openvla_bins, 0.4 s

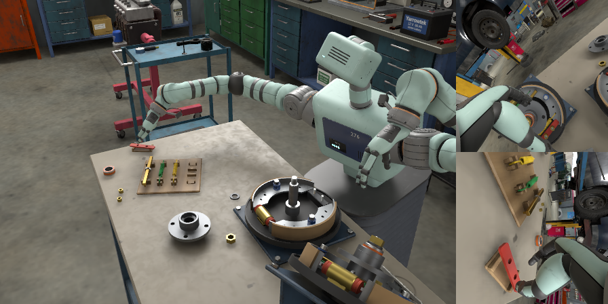R -331 -51 1593, -52 64 56, -26 50 -82, 19, tips 13 17 104, 13 62 105, 5 37 62. L 318 47 901, 3 86 51, 77 -34 53, 81, tips 13 10 103, 18 -89 104, 3 -90 105. Base. Camera 814, -3 -86 -51

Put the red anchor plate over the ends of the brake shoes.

128 133 130 128 127 129 62 128 128 128 128 128 128 128 128 128 128 128 128 128 128 128 255 128 128 128 128 128 128 128 128 128 128 128 128
